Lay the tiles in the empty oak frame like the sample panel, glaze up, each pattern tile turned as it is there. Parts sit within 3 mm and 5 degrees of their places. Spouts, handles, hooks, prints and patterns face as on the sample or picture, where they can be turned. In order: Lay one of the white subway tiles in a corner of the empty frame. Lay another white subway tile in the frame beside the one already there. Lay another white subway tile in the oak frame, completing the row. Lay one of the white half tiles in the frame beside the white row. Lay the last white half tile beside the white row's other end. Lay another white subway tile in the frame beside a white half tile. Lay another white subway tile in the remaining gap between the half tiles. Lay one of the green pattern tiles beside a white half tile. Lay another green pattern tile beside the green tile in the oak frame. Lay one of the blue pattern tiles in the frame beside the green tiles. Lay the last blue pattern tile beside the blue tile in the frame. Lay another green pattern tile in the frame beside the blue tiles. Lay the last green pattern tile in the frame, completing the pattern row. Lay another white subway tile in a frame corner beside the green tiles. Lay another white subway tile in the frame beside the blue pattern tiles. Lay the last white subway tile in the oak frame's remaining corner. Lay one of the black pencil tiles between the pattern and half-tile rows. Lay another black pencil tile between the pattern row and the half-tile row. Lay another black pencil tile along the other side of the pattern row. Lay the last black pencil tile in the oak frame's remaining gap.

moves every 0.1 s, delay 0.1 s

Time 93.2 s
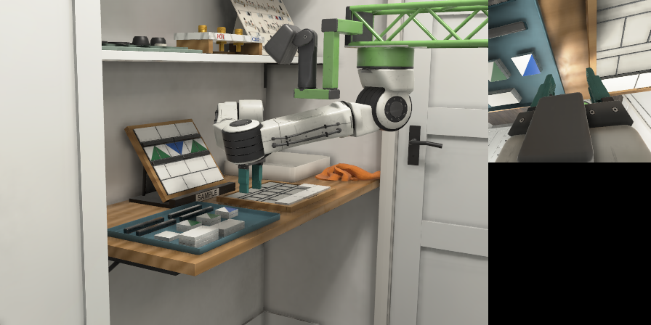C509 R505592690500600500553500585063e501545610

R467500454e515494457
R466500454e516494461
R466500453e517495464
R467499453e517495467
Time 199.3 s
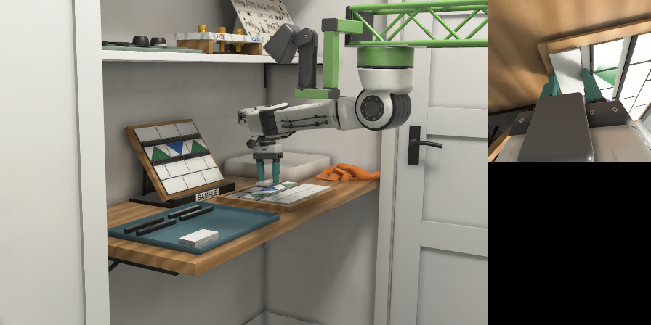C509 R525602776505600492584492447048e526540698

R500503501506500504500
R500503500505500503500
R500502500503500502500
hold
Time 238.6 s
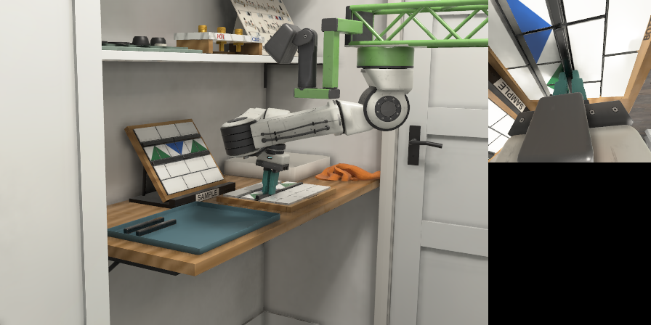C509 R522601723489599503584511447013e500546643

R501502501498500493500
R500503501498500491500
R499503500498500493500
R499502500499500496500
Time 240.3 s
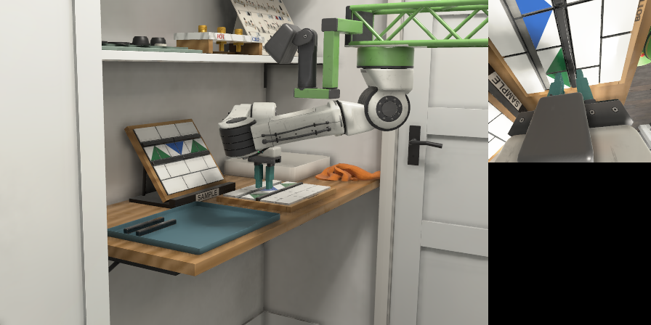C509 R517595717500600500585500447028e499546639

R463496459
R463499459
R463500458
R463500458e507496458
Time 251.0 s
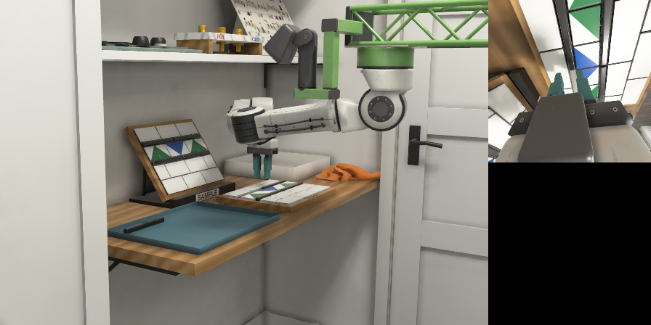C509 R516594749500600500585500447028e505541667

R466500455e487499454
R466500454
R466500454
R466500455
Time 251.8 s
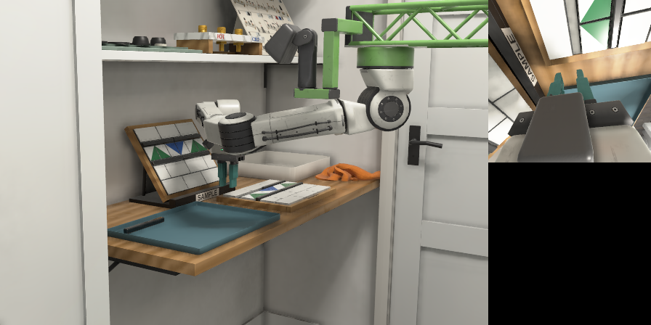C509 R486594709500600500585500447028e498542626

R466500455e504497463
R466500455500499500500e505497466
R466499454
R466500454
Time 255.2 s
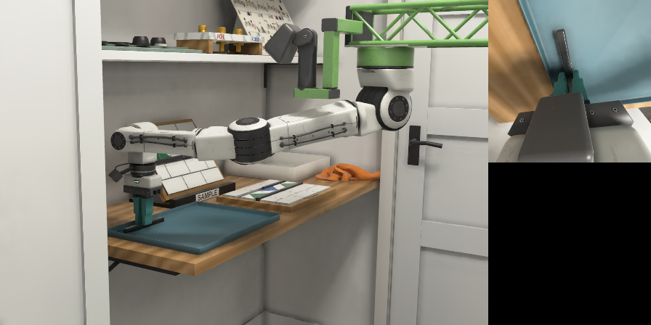C509 R434605642500600500585500447014e505543598

R500499500
R500494500
R502487501
R508478509
R515474519500500501500
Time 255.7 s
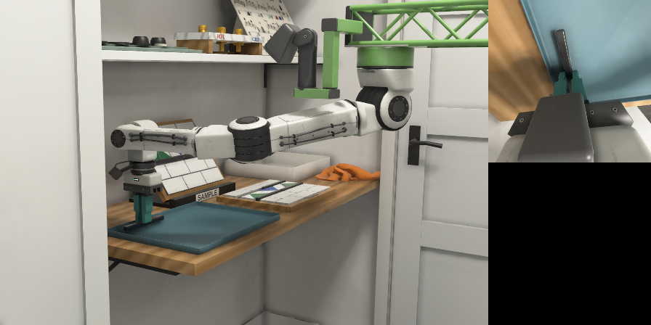C509 R435603642500600500585500447013e504542598

R524478530e501490495
R531486537500500501500
R534494542501500501500
R535498544501500501500
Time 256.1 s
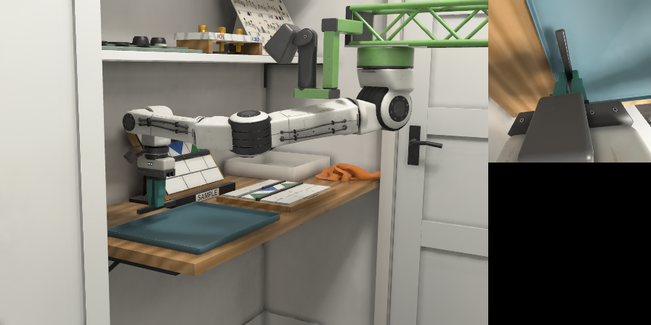C509 R444594653498600500585501447013e505538596

R535499543501500501500e497505510
R535499543501500502500e495501513
R535499543
R535500543500500501500
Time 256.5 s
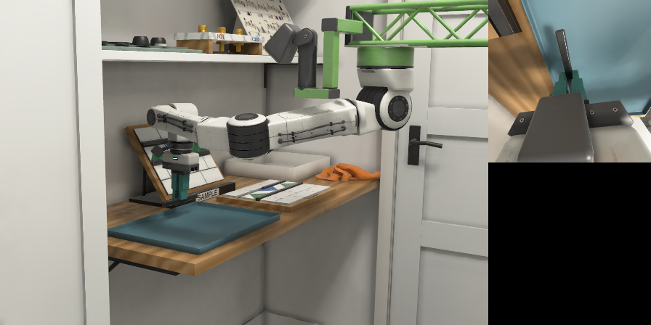C509 R458594671496600501585504447013e503540600

R535500543500500501500
R535500543501500501500e493501526
R535499543501500501500
R535499543501500502500
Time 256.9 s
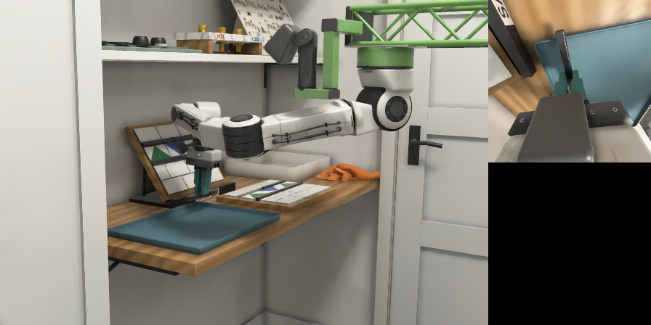C509 R474594691494600502585506447013e500541612

R535500543
R535500543500500501500
R535499543500500501500e497500539
R534499543501501502500e498497540
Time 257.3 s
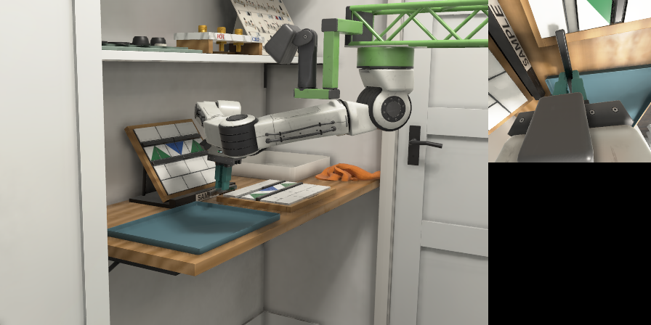C509 R487594707492600502585508447013e499543624

R533499541e500497540
R532500540501500501500
R528500534501500501500
R522502527
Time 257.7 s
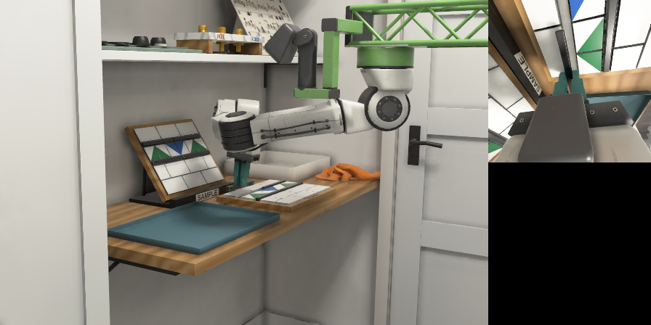C509 R502594726489599503584510447013e499542644

R513504516500500501500
R506506507
R502504501
hold
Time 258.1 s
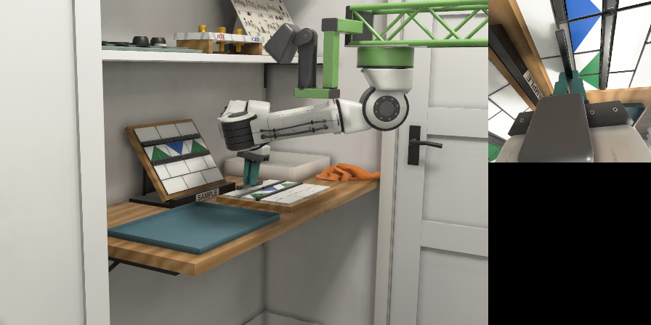C509 R507595732488599503584511447013e500543649

hold
R500500500
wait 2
R501506500
R501512501
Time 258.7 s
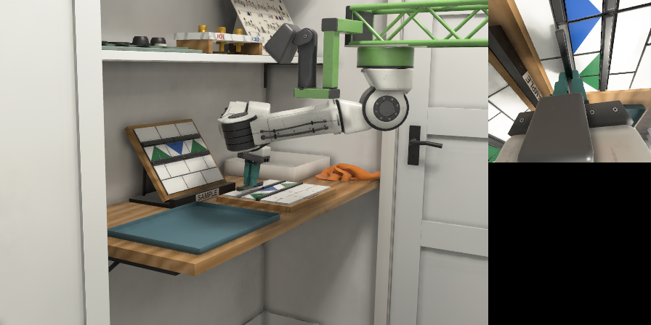C509 R507596732488599503584511447013e500544649

R500513501
R500508500
R502503501
R504501502
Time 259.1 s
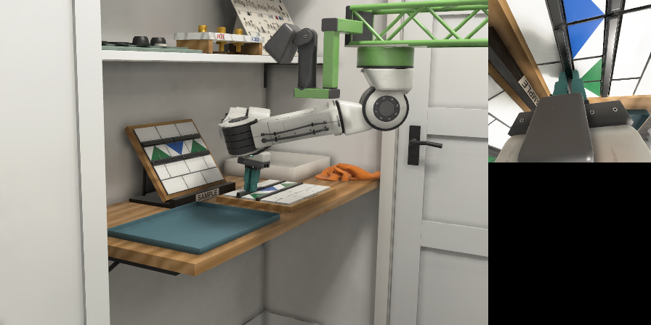C509 R508601732488599503584511447013e501546649

R503501502499500497500
R501503501498500493500
R500504500498500491500e501502502
R500504500498500493500
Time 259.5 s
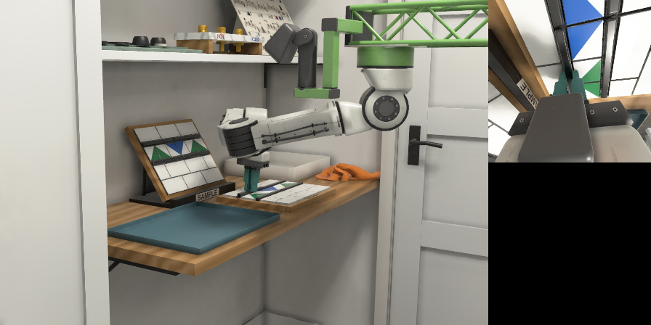C509 R508601732496600502585504447013e501547649

R500503500498500496500
hold
hold
R501500500500500500510
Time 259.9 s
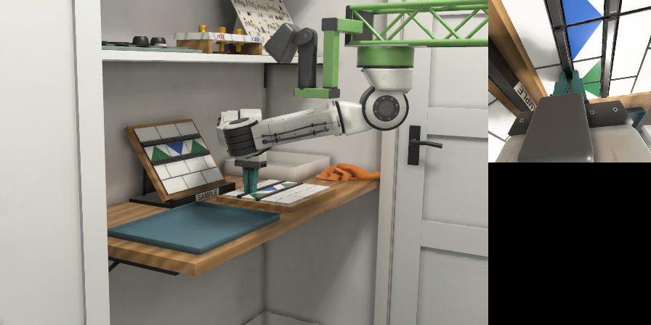C509 R508602732500600500585500447013e501547650

R501500500500500500507
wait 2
R500500500
hold
R500499500
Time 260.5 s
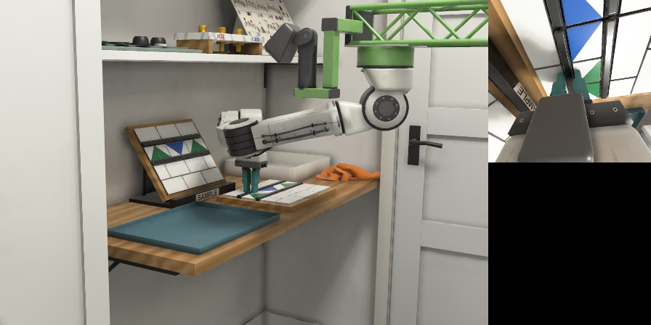C509 R508602732500600500585500447020e501547650

R500494500
R501486499500500500540
R505474497502500502540
R510464494504500505540
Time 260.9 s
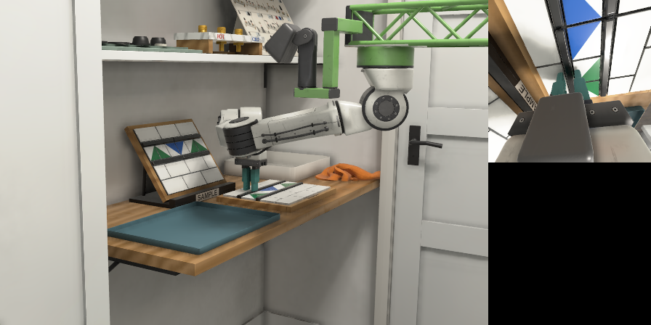C509 R508598732500600500585500447020e501545650

R517458489505500509540
R523458485506500510540e494476488
R526459483507500511540e494472487
R526461483506500510540e495461490
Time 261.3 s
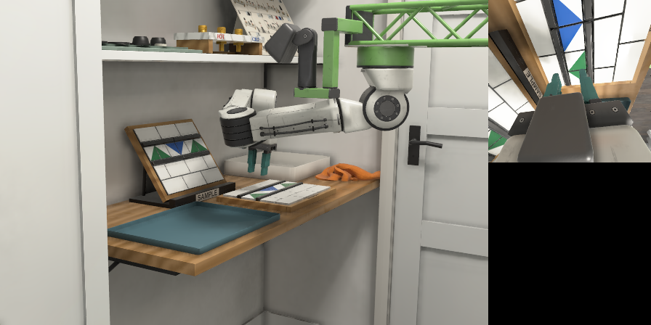C509 R516582727487599508584515447047e498536644

R523466486505500509540e496463493
R519473489504500507534e499472498
R513482492e500481499
R508488495501500501500e500485498
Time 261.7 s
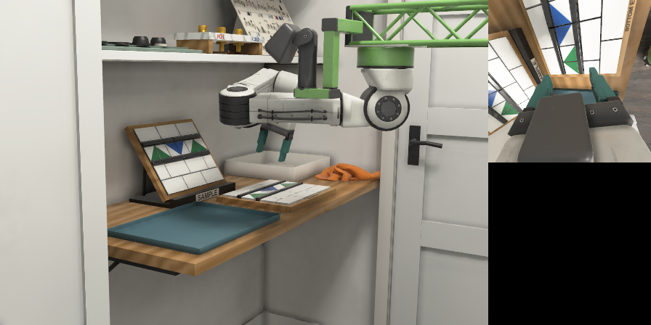C509 R524570722476596515581528449078e497525643

R504495498e500492499
R502499499e500496499
Re500499500
hold
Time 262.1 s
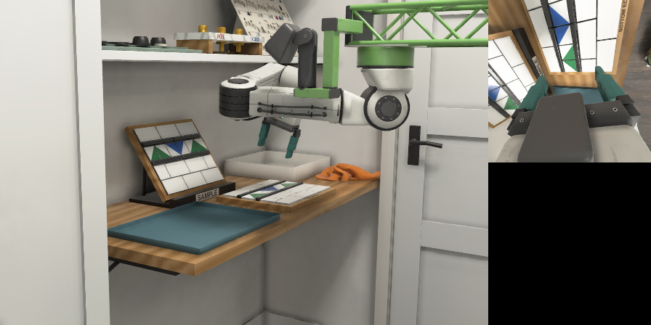C509 R526567721475596516581530449094e497521642

hold
hold
hold
hold
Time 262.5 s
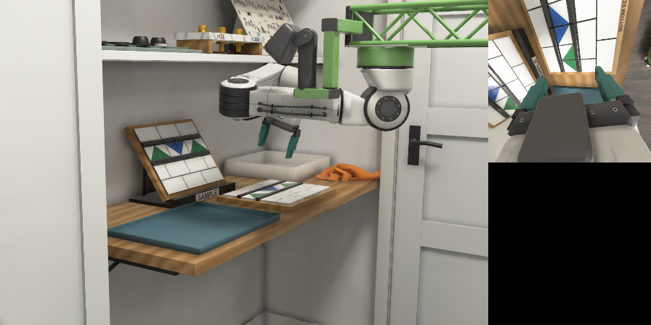C509 R526567721475596516581529449094e497521642

hold
hold
hold
hold
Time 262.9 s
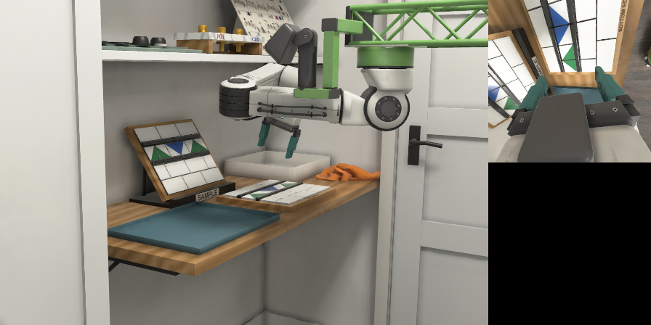C509 R526567721475596516581529449094e497521642

hold
hold
hold
hold
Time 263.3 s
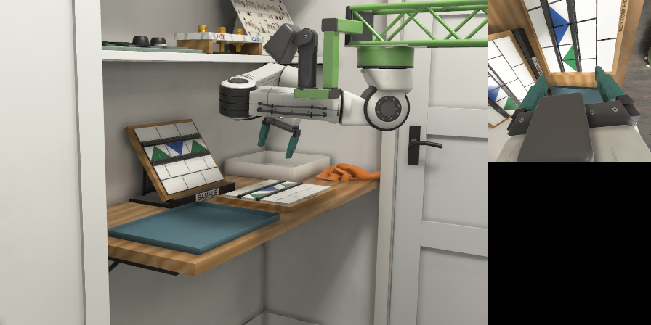C509 R526567721475596516581529449094e497521642

done
